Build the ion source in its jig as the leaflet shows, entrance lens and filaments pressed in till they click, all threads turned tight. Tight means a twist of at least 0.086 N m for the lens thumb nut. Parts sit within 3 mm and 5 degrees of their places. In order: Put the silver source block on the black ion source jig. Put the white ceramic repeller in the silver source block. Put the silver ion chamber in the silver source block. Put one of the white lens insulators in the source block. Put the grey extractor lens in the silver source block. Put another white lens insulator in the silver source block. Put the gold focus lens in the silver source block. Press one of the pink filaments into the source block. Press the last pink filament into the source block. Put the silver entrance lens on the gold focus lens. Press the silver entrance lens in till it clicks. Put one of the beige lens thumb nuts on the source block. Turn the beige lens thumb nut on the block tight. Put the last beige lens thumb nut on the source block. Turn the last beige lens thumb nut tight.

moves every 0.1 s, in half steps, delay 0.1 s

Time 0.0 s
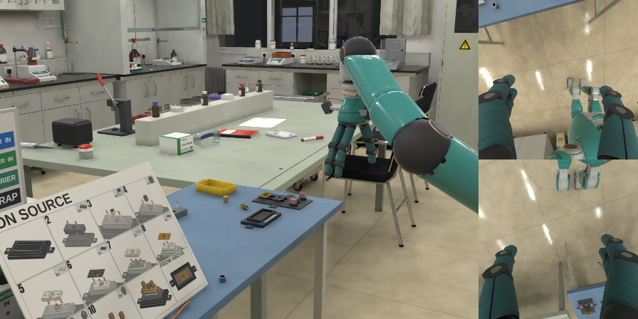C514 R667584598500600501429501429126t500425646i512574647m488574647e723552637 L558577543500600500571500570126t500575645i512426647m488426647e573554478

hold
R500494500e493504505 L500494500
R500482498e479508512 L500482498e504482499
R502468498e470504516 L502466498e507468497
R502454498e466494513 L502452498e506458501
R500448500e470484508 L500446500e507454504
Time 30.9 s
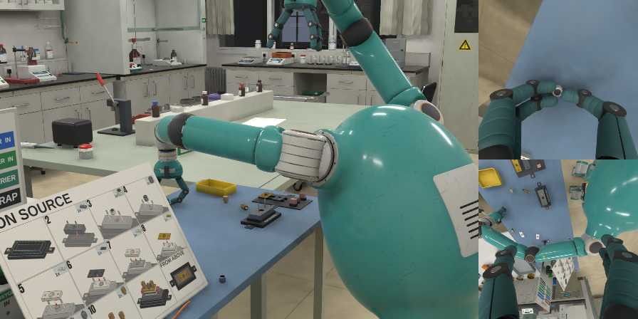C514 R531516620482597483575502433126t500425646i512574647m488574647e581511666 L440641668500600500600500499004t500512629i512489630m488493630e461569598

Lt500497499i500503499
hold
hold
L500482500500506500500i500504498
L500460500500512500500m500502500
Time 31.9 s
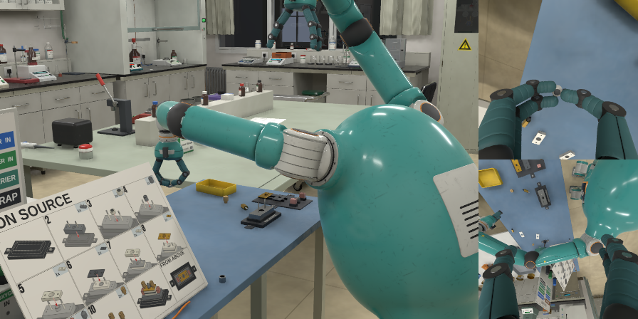C514 R531516620482597483575502433126t500425646i512574647m488574647e582510666 L444622669500600501597500475004t500512629i512489631m488493630e461558595

L603478508498538500500
L611496508498538500500
L611494508500540498500
L611496508500540498500
L613496508500538498500e520484521
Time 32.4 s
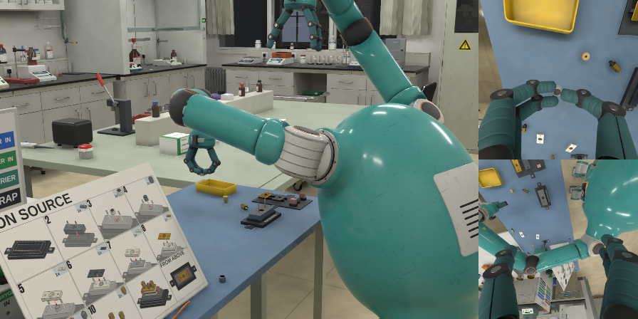C514 R531516620482597483575502433126t500425646i512574647m488574647e582510666 L472617670500600500581500442004t500512629i512489631m488493630e463553597

L613496508500538498500
L609496507498538500500
L599494507500536500500i500505497
L587498505500530498500
L563498503500522498500
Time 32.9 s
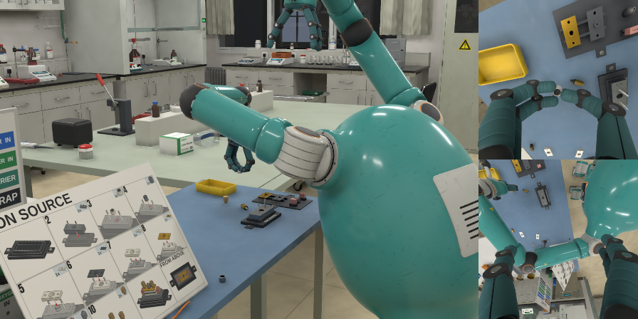C514 R531516620482597483575502433126t500425646i512574647m488574647e581511666 L500616672500600500557500418004t500512629i512489631m488493630e470551605

L542500503500516500500
L522498503500508500500
hold
hold
hold
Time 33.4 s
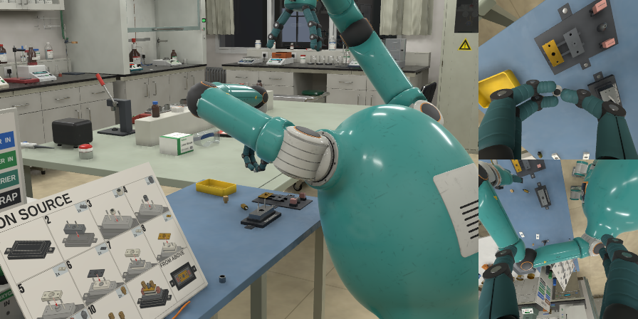C514 R531516620482597483575502433126t500425646i512574647m488574647e581511666 L508616673500600500549500413004t500512629i512489631m488493630e473551607

B498499504
B491495516
Li500506496m500501500 B481489533
L505498497 B471483549
B465479561
B462476566
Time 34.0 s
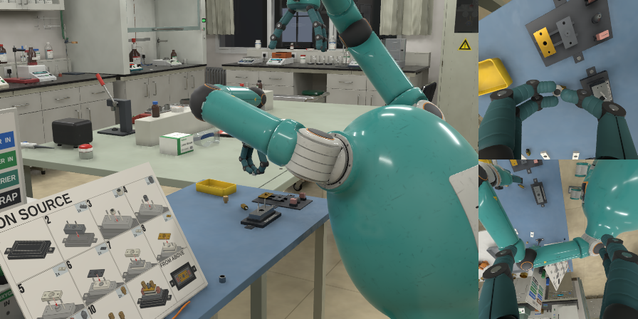C514 R536516610484597481582502442126t500425646i512574647m488574647e581511660 L508616660500600500559500419004t500512630i512489631m488493630e481551587

B463476566
B465478562
B471483551
B480488537
B490494520
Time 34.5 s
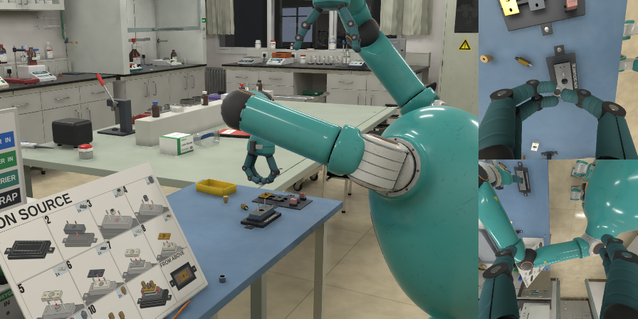C514 R551515592488597478592502461126t500425646i512574647m488574647e583511651 L512616634500600500575500434004t500512630i512489631m488493630e500551560

hold
hold
hold
hold
hold
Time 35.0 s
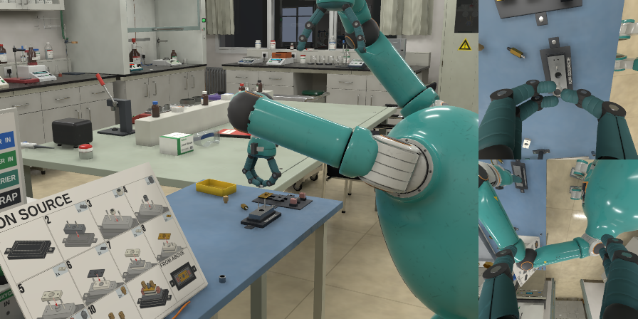C514 R551516590489597478593502463126t500425646i512574647m488574647e583511651 L511616632500600500576500435004t500512630i512489631m488493630e501551559

hold
hold
L498516498
L498530498
L498538498
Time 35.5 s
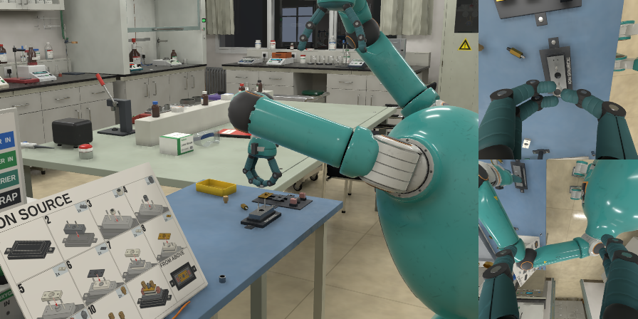C514 R552516590489597477593502463126t500425646i512574647m488574647e583511651 L512618632500600500576500435004t500512630i512489631m488493630e500552559

L500536500
L500532500
L500524500
L500514500
hold
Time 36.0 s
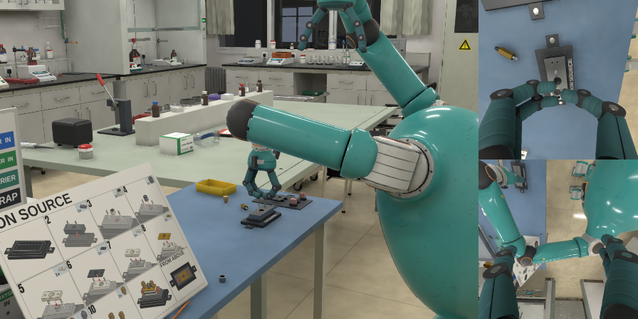C514 R552516590489597477593502463126t500425646i512574647m488574647e583511651 L512626632500600500576500435004t500512630i512489631m488493630e500556559

hold
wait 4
L498510500
L498522498
L498528498
L500524500
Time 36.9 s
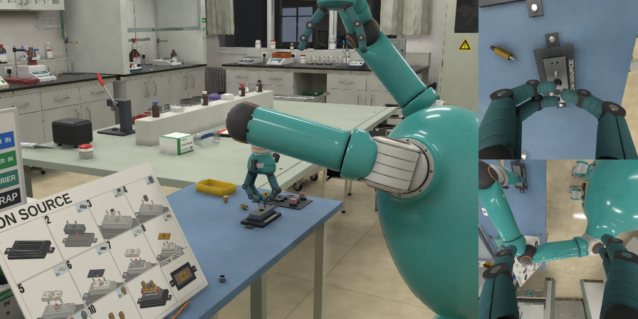C514 R552516590489597477593502463126t500425646i512574647m488574647e583511651 L511629632500600500576500435004t500512630i512489631m488493630e499558559

L502516500
L500510500
L500504500
hold
hold
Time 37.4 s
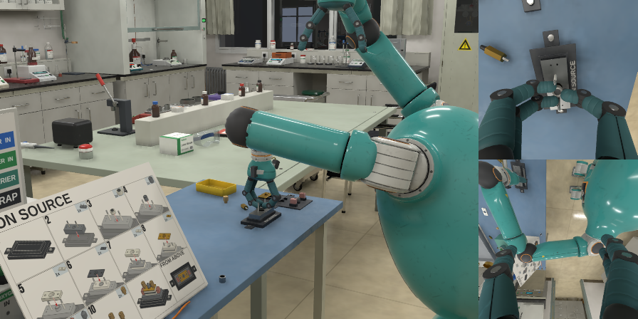C514 R552516590489597477593502463126t500425646i512574647m488574647e583511651 L511633632500600500576500435004t500512630i512489631m488494630e499560559

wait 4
L500502500
L500504500
L500506500
hold
L500504500
L500504500
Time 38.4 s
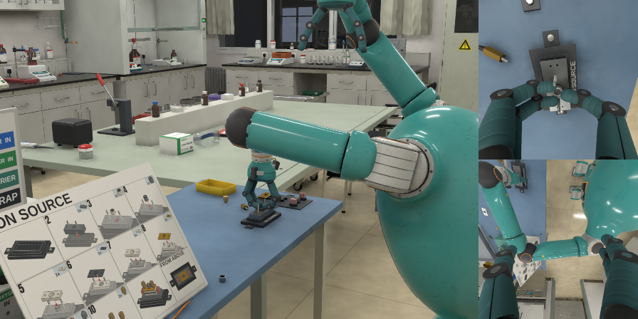C514 R552516590489597477593502463126t500425646i512574647m488574647e583511651 L511633632500600500576500435004t500512630i512489631m488494630e499560559

L500504500
L500504500t500497499m500500501
L500504500
L500504500
hold
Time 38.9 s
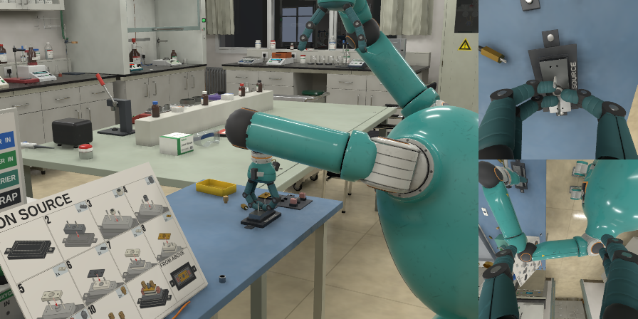C514 R552516590489597477593502463126t500425646i512574647m488574647e583511651 L511634632500600500576500435004t500512630i512490630m488494631e499561560

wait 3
Lt500498499i500503498
Lt500501500i500501500
Lt500502500i500498500m500498500
Lt500503500i500497500m500497500
Lt500504500i500495500m500495500
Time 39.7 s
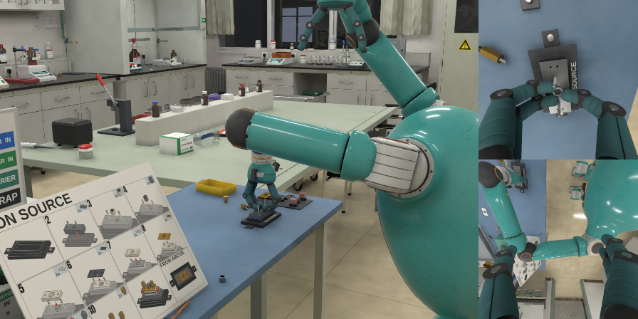C514 R552516590489597477593502463126t500425646i512574647m488574647e583511651 L511635632500600500576500435005t500513630i512489630m488493631e499561560

Lt500508500i500492500m500488500
Lt500508500m500488500
Lm500491500
hold
Li500499500
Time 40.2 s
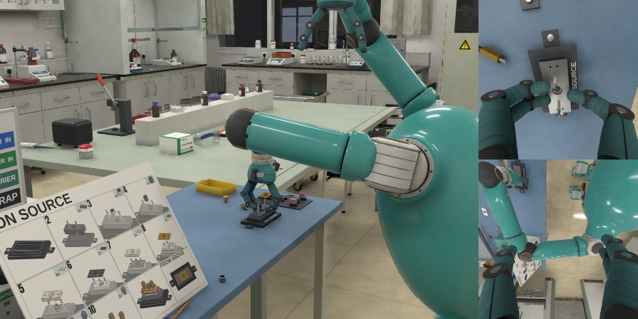C514 R552516590489597477593502463126t500425646i512574647m488574647e583511651 L511635632500600500576500435024t500522630i512481630m488481631e499561560

hold
Lt500499499
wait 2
Lt500499500
hold
L500490500
L500474500
L500454500500492500500
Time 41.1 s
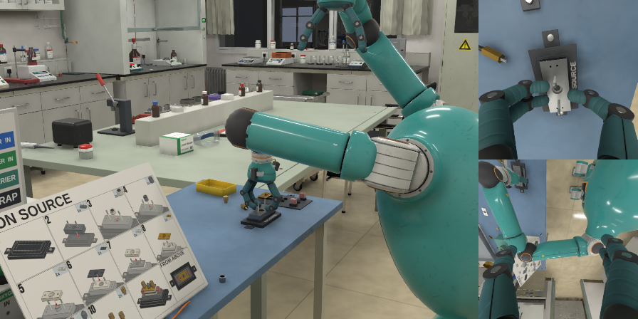C514 R552516590489597477593502463126t500425646i512574647m488574647e583511651 L511632632500600500576500435024t500521629i512480630m488480631e499560559

L500442500500480500500e509462496
L496440489500464500500
L491450467500450500500
L487466448500442500500
L483482437500438498500
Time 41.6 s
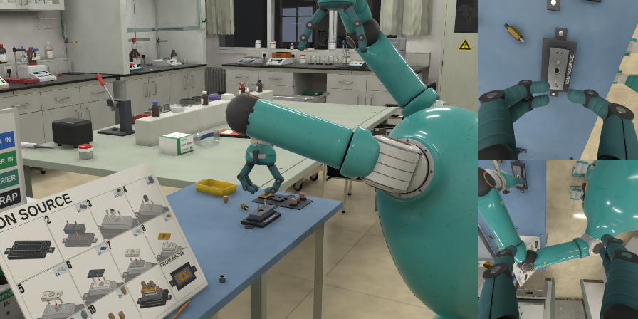C514 R552516590489597477593502463126t500425646i512574647m488574647e583511651 L510619626500600500594500466024t500521629i512480630m488480631e499550552

L480494432498438498500
L480498430498438500500e492480433
L480500430498438500500
L481500428500438500500
L481502428500438500500
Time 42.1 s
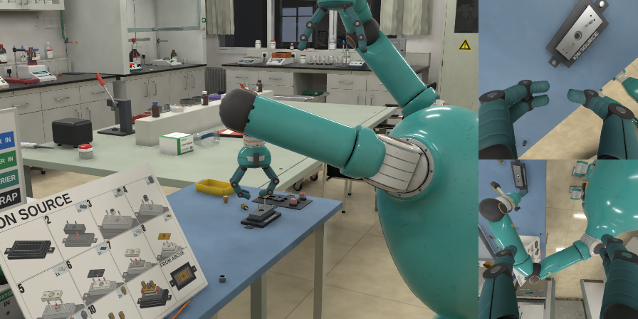C514 R552516590489597477593502463126t500425646i512574647m488574647e583511651 L505618607500600500597500523024t500521629i512480630m488480631e496547534

L481498428500438500500
L481500428498438500500
L480500430498438500500e510488433
L480500432498438500500
L482500431500438500500
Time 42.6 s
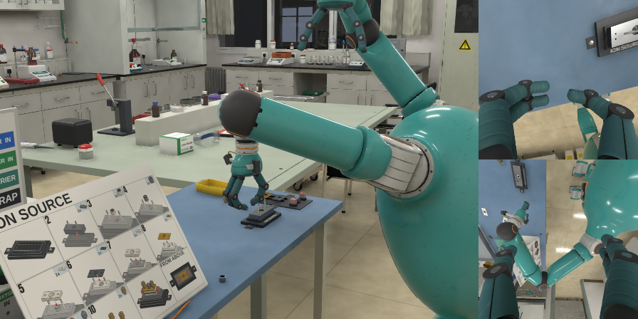C514 R552516590489597477593502463126t500425646i512574647m488574647e583511651 L499618588500600500569500573024t500521629i512480630m488480631e498545515

L481500428500438500500
L481500428500438500500
L480500430498440500500
L482500431498440500500
L480500430498438500500
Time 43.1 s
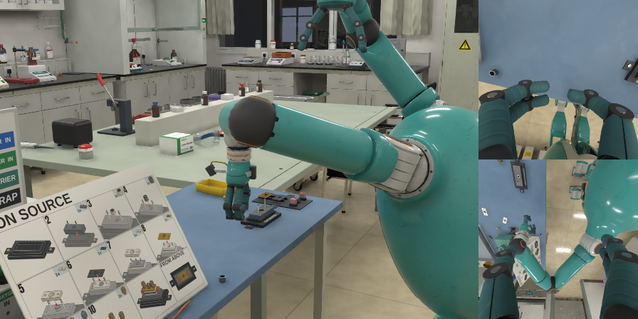C514 R552516590489597477593502463126t500425646i512574647m488574647e583511651 L494618569500600500518500598024t500521629i512480630m488480631e504546496

L480500430500438500500
L481500428500438500500e533508442
L480500430500440500500e534508446
L482500431500440500500e537512444
L482502431498438500500
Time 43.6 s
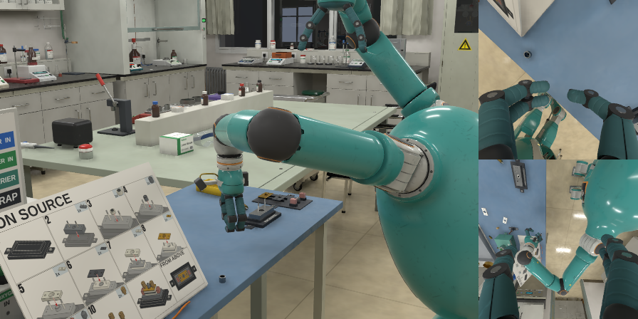C514 R552516590489597477593502463126t500425646i512574647m488574647e583511651 L489618550500600501462499592024t500521629i512480630m488480631e513549480

L482510431498438500500
L481520435498438500500
L485532448500444500500
L491542465500450500500
L494542482500462502500
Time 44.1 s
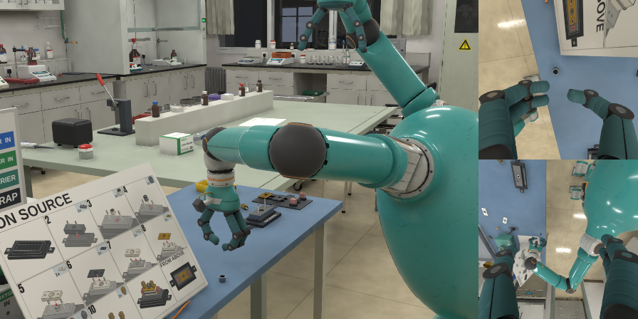C514 R552516590489597477593502463126t500425646i512574647m488574647e583511651 L485625535500600501420500560024t500521629i512480630m488480631e520554470

L497534493500478500500
L500524498500490500500
hold
hold
hold
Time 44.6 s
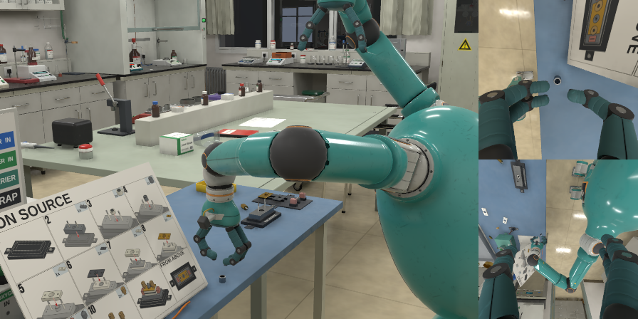C514 R552516590489597477593502463126t500425646i512574647m488574647e583511651 L485630535500600500414500551024t500521629i512480630m488480631e520554470

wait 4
L498514500
L498526500
L498534500
L500534500
L500526500
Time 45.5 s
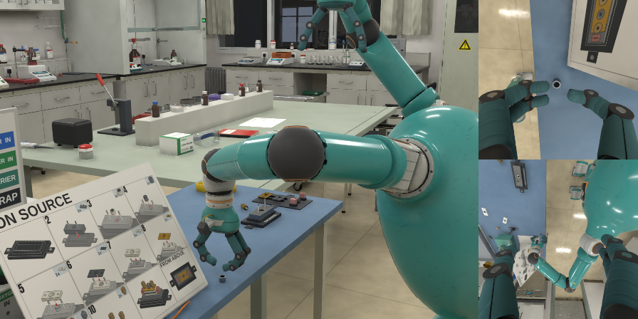C514 R552516590489597477593502463126t500425646i512574647m488574647e583511651 L485635535500600500414500551024t500521629i512480630m488480631e518555472

L500518498
L500514500
L500512500
L500508500
hold
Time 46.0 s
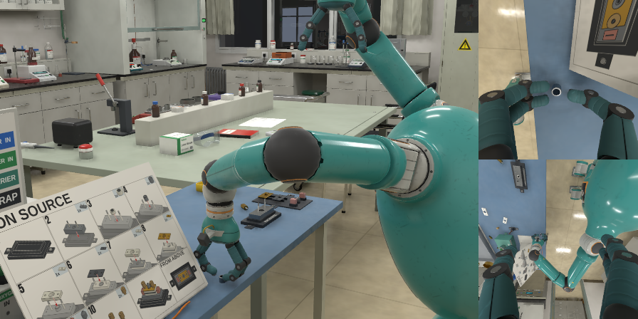C514 R552516590489597477593502463126t500425646i512574647m488574647e583511651 L485640534500600500414500551024t500521629i512480630m488480631e517555472

hold
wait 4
Lt500495500i500505500m500506499
hold
Li500505500
Lt500497500i500505500m500505500
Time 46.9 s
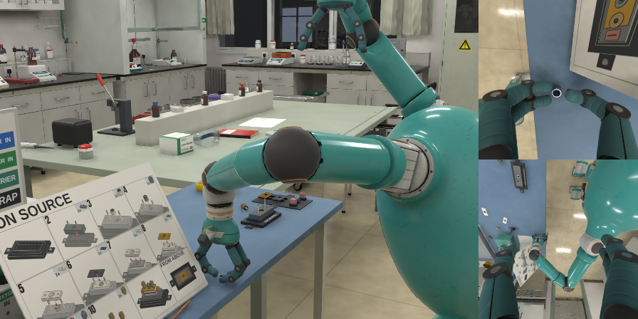C514 R552516590489597477593502463126t500425646i512574647m488574647e583511651 L485640534500600501414500551015t500517629i512485630m488485630e517555472

Lt500498500i500505500m500505500
Lt500497500i500505500m500505500
Lt500497500i500505500m500505500
Lt500496500i500505500m500505500
Lt500496500i500505500m500505500
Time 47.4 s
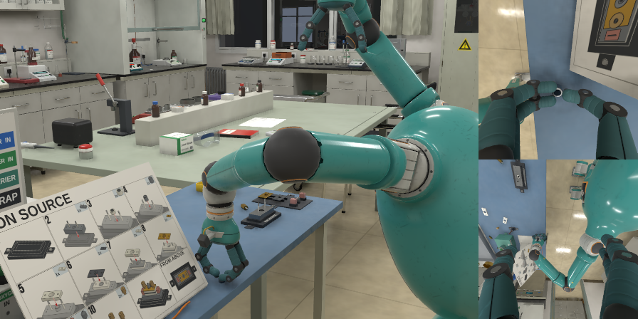C514 R552516590489597477593502463126t500425646i512574647m488574647e583511651 L485640534500600500414500551005t500513630i512491631m488491631e517555472

Lt500500499i500501500m500501500
Lt500498498i500502498m500502498
Lt500497497i500503497
hold
Lt500497499i500504498m500503499
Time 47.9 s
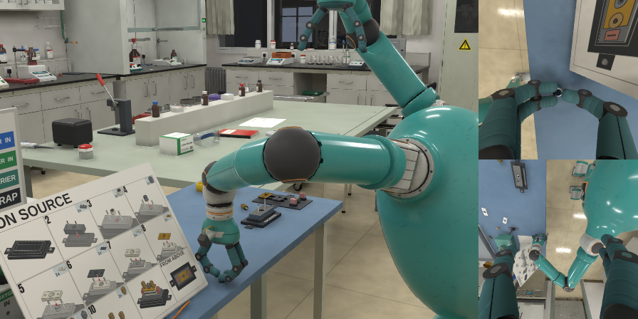C514 R552516590489597477593502463126t500425646i512574647m488574647e583511651 L485640534500600501414500551004t500513629i512491631m488492630e517555472

hold
hold
L502488509
L504478521
L511476545
L520480570e466482546
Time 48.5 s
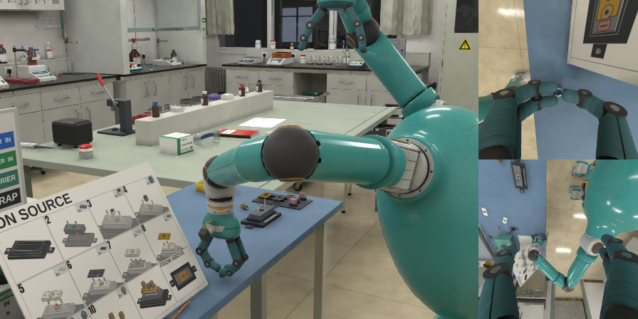C514 R552516590489597478593502463126t500425646i512574647m488574647e583511651 L486636539500600501414500551004t500513629i512491631m488493631e516554474

L524480589
L524480597
L527482600t500496498m500503498
L527482600
L527482600
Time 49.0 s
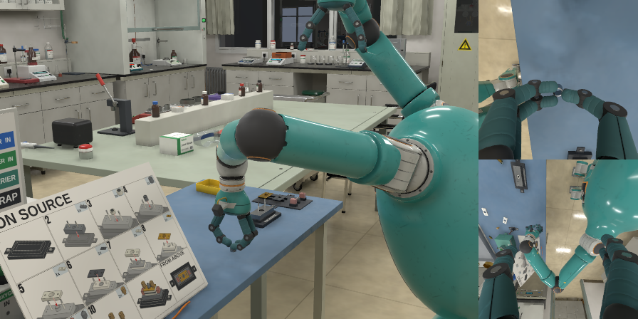C514 R552516590489597478593502463126t500425646i512574647m488574647e583511651 L493631564500600500414500551004t500513629i512491631m488493631e503549494

L527480602e470478600
L527480602
L527480600
L527482600
L525482600
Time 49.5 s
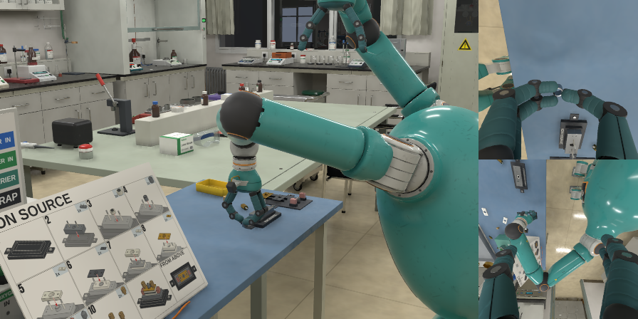C514 R552516590489597478593502463126t500425646i512574647m488574647e583511651 L500626592500600500414500551004t500513629i512491631m488493631e497545520

L527480602e503488599
L527480600e509488598
L527480602
L525482600
L525488593
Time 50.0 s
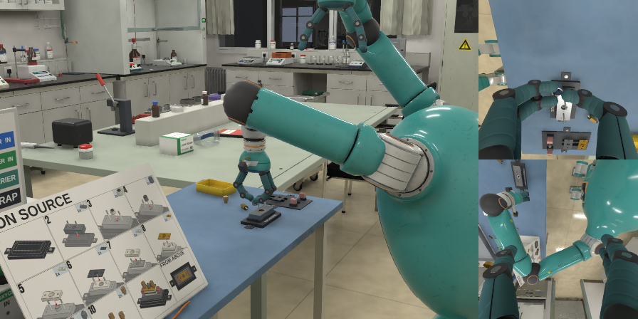C514 R552516590489597478593502463126t500425646i512574647m488574647e583511651 L507621619500600500414500551004t500513629i512491631m488493631e500544547

L522492587
L517508561
L511524535
L503530515
L499526504
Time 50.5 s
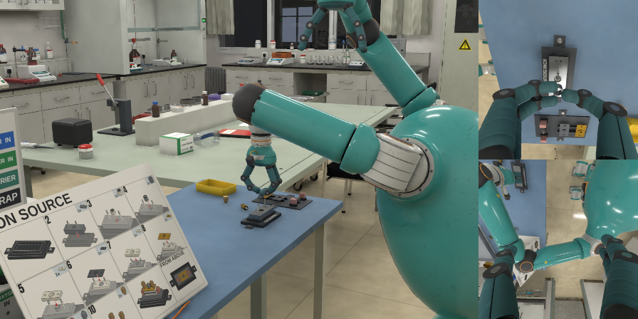C514 R552516590489597478593502463126t500425646i512574647m488574647e583511651 L511623633500600500414500551004t500513629i512491631m488493631e503547560

L500516500
hold
hold
hold
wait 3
L498510498500510500500
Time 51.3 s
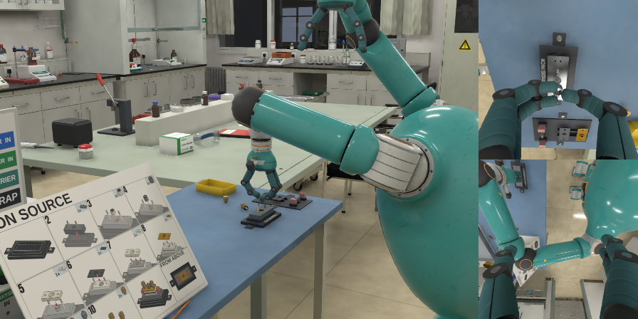C514 R552516590489597477593502463126t500425646i512574647m488574647e583511651 L511626633500600500414500551004t500513629i512491631m488493631e503549561

L499518496500520500500
L501522496500516500500
L500518498
L500514500
L500510500
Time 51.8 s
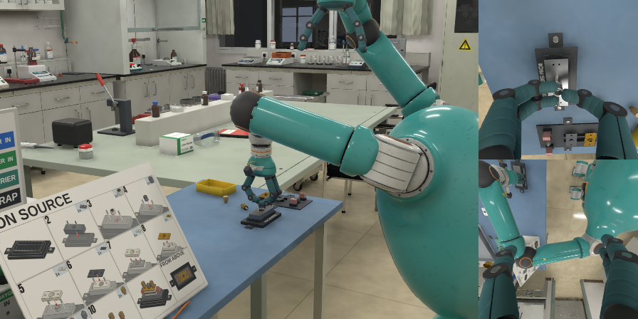C514 R552516590489597477593502463126t500425646i512574647m488574647e583511651 L511631632500600500419500559004t500513629i512491631m488493631e502551561

hold
hold
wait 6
L500504500
L500506500
L500506500
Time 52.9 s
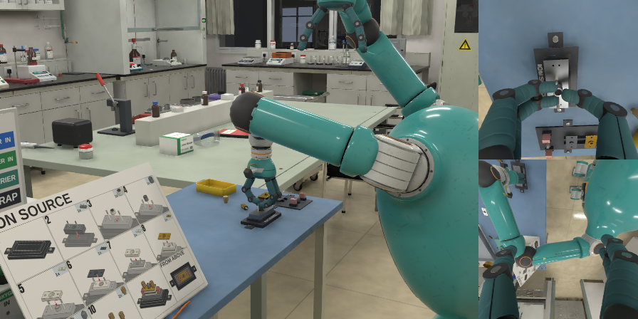C514 R552516590489597477593502463126t500425646i512574647m488574647e583511651 L511632632500600500419500559004t500513629i512491631m488493631e502552561

hold
L500504500
L500504500
L500506500e503494503
L500506500e503494503
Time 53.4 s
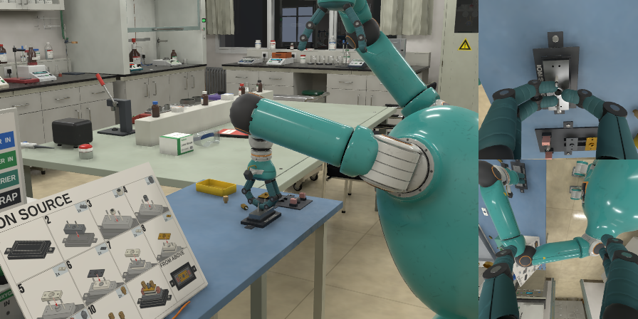C514 R552516590489597477593502463126t500425646i512574647m488574647e583511651 L511633632500600500419500559004t500513629i512491631m488493631e502552562

L500504500e500504502
L500502500500502500500e499506504
L500502500e500500500
hold
hold
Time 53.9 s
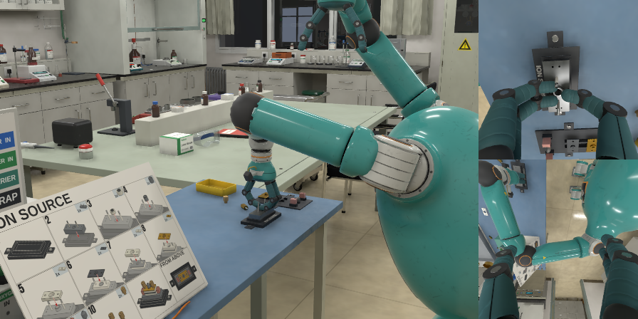C514 R552516590489597478593502463126t500425646i512574647m488574647e583511651 L511634632500600500420500559004t500513629i512491631m488493631e502552562

hold
L500502500t500498499i500502499m500501499
Lt500500501i500501500m500501500
Lt500502500i500498500m500498500
Lt500503500i500497500m500497500
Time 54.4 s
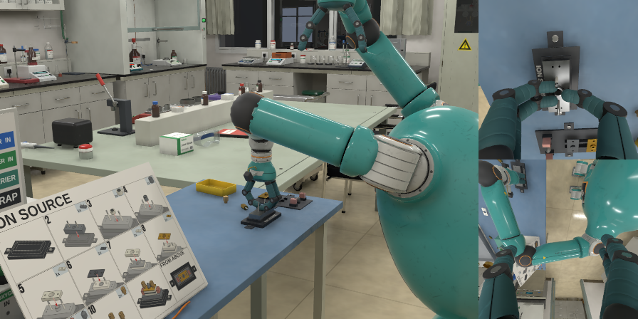C514 R552516590489597477593502463126t500425646i512574647m488574647e583511651 L511634632500600500419500559004t500513630i512491631m488492631e502552562

Lt500505500i500495500m500495500
Lt500508500i500490500m500489500
Lt500513500i500485500m500484500
Lt500509500
hold
